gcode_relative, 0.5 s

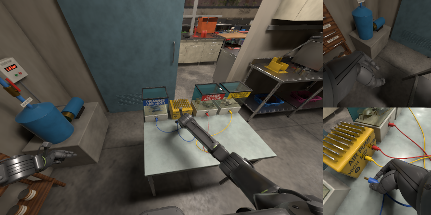R 624 -196 54, 53 48 -70, 17 -87 -47, 5, tips 15 26 104, 13 49 105, 5 38 54, -8 35 48, -18 34 44. L 426 404 143, 31 -56 -77, -54 -77 34, 15, tips 13 -20 104, 13 -59 105, 5 -36 62, -8 -34 56, -18 -33 50. Base. Camera 136 -9 683, 72 -10 -68, -13 -99 0

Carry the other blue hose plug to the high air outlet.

T1 G91 G1 X23.0 Y-4.2 Z-9.2 A1.4 B0.2 C-7.6 S0.0
T1 M100 (thumb) 0.6 6.2 -1.9
T1 M100 (index) 2.0 -5.9 -2.3
T1 M100 (middle) 0.0 0.6 -1.2
T1 M100 (ring) 0.1 1.0 -1.1
T1 M100 (little) -0.3 1.0 -1.0
T2 G91 G1 X0.0 Y0.0 Z0.0 A0.0 B0.0 C0.0 S15.1
